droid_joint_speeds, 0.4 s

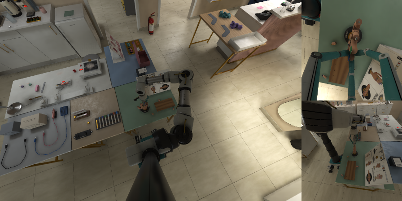R joints 95 36 -113 104 -91 73 -97, 448 -103 225, -1 -6 -100, 96 -27 0, 13, tips 0 -12 199, 9 6 199, -13 7 199. Torso joints 511. Base. Camera 32 -27 1232, 37 -13 -92, -34 -94 0

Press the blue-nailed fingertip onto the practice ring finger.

[0.00, 0.00, 0.00, 0.00, 0.00, 0.00, 0.00, 0.89, 0.000, -0.010, 0.001, 0.008, 0.004, 0.002, -0.010, 0.005, 0.003, 0.000, 0.000, 0.000, 0.000]
